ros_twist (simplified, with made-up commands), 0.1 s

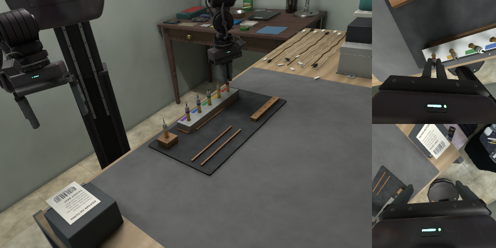R 461 -52 220, 16 7 -99, -16 -98 -10, 110. L 230 485 87, 0 2 -100, 15 -99 -2, 11. Base. Camera 1133 91 539, -82 20 -54, 31 94 -13

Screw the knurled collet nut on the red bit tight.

right_twist: {linear: {x: -0.003, y: 0.001, z: 0.002}, angular: {x: 0.00, y: 0.00, z: 0.00}}
right_gripper: {position: 0.110}
left_twist: {linear: {x: -0.003, y: -0.008, z: 0.000}, angular: {x: 0.06, y: 0.04, z: -1.79}}
left_gripper: {position: 0.002}
cmd_vel: {linear: {x: 0.000, y: 0.000}, angular: {z: 0.00}}
